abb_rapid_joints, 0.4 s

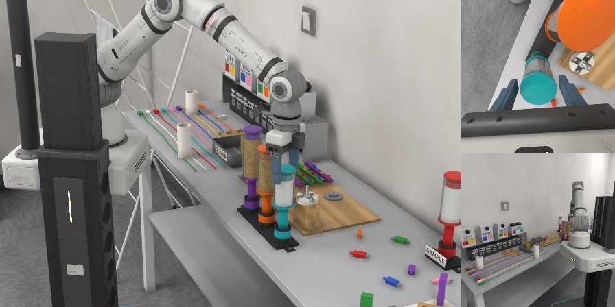R joints 116 42 81 0 58 0, -213 -562 191, 1 0 -100, 90 -44 0, 66. Torso joints 518. Base. Camera -1940 -694 919, 92 14 -36, 15 -99 0
MoveAbsJ [116.0,41.6,81.0,0.3,57.8,-0.3], vmax, fine, tool0;
g_MoveTo 66.2;
Set_torso [517.6];
Set_base [0.0,0.0,0.0];

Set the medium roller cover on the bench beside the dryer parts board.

MoveAbsJ [116.0,39.9,80.3,0.4,60.0,-0.6], vmax, fine, tool0;
g_MoveTo 73.2;
Set_base [0.1,0.0,0.0];
